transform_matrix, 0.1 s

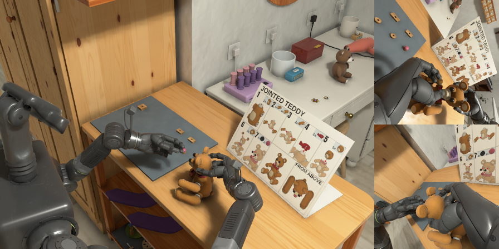R 542 22 148, -52 81 -27, 84 54 0, 34, tips 14 19 123, 14 91 124, 6 45 63, -10 43 56, -22 41 51. L 507 128 152, 51 -86 -11, -74 -50 46, 24, tips 15 -28 124, 24 -66 126, 7 -67 126, -10 -40 64, -21 -39 59. Base. Camera 27 -764 1028, 40 69 -61, 86 -51 -1
right matrix: -0.144 0.844 -0.517 0.542 0.233 0.537 0.811 0.022 0.962 -0.004 -0.274 0.148; gripper: 0.034; thumb: 0.014 0.019 0.123; index: 0.014 0.091 0.124; middle: 0.006 0.045 0.063; ring: -0.010 0.043 0.056; little: -0.022 0.041 0.051
left matrix: 0.450 -0.737 0.505 0.507 0.148 -0.496 -0.855 0.128 0.881 0.459 -0.114 0.152; gripper: 0.024; thumb: 0.015 -0.028 0.124; index: 0.024 -0.066 0.126; middle: 0.007 -0.067 0.126; ring: -0.010 -0.040 0.064; little: -0.021 -0.039 0.059
base: 0.000 0.000 0.000

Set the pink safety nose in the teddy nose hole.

right matrix: -0.143 0.843 -0.518 0.542 0.234 0.538 0.810 0.022 0.962 -0.005 -0.274 0.147; gripper: 0.019; thumb: 0.017 0.057 0.109; index: 0.021 0.034 0.109; middle: 0.006 0.044 0.063; ring: -0.011 0.043 0.056; little: -0.021 0.041 0.051
left matrix: 0.496 -0.738 0.458 0.508 -0.023 -0.538 -0.842 0.148 0.868 0.407 -0.284 0.145; gripper: 0.028; thumb: 0.015 -0.026 0.125; index: 0.024 -0.068 0.126; middle: 0.007 -0.069 0.126; ring: -0.010 -0.040 0.065
